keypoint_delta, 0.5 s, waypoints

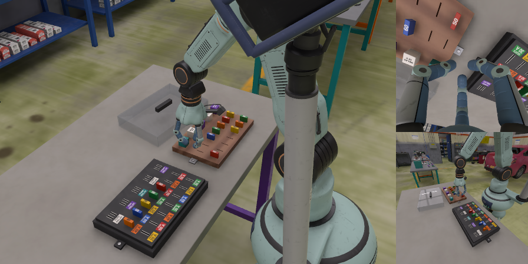R -22 805 983, 0 100 -1, -51 0 -86, 24, tips 0 -20 147, 17 10 146, -17 10 146. Base. Camera 904, 0 62 79, 100 0 0

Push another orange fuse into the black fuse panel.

R562501607502500503497500495t500500500i500500500m500500500 B500500500
